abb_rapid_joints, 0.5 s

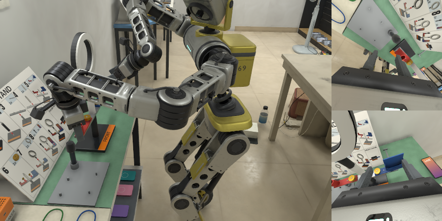R joints 121 -3 -110 113 -111 99 130, 426 5 1029, 79 -29 -54, -31 -95 6, 81. L joints 92 54 -82 78 103 -94 -132, 505 301 987, -1 -26 -97, 38 -89 24, 50. Torso joints 379. Base. Camera 324 1006 1472, -11 -85 -52, -99 12 1
T_ROB_R: MoveAbsJ [120.5,-3.3,-109.7,112.7,-110.9,98.6,129.6], vmax, fine, tool0;
T_ROB_R: g_MoveTo 81.4;
T_ROB_L: MoveAbsJ [91.7,54.2,-81.9,78.1,103.1,-93.8,-132.3], vmax, fine, tool0;
T_ROB_L: g_MoveTo 49.7;
Set_torso [378.8];
Set_base [0.0,0.0,0.0];

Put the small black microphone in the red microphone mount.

T_ROB_R: MoveAbsJ [118.5,27.7,-108.5,123.0,-99.6,87.4,107.8], vmax, fine, tool0;
T_ROB_R: g_MoveTo 90.3;
T_ROB_L: MoveAbsJ [87.9,32.9,-84.0,43.1,109.9,-105.0,-121.4], vmax, fine, tool0;
Set_torso [379.7];
Set_base [-0.1,0.0,0.0];
